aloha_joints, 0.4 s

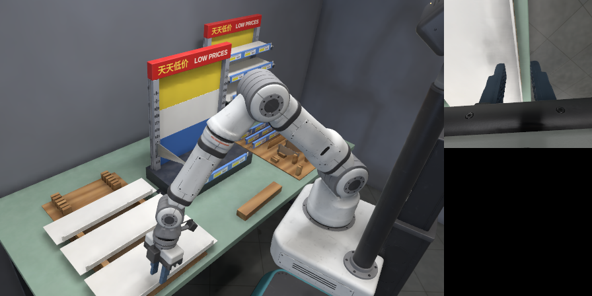R joints -50 43 109 18 19 -45, 392 433 76, 4 20 -98, -98 21 1, 30. Torso joints 450. Base. Camera -20 883 937, 40 -72 -57, -84 -53 8
[-0.874, 0.742, 1.910, 0.321, 0.326, -0.782, 0.28, 0.450, 0.000, 0.000, 0.000]

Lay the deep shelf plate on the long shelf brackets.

[-0.865, 0.786, 1.933, 0.090, 0.367, -0.579, 0.28, 0.450, 0.000, 0.000, 0.000]
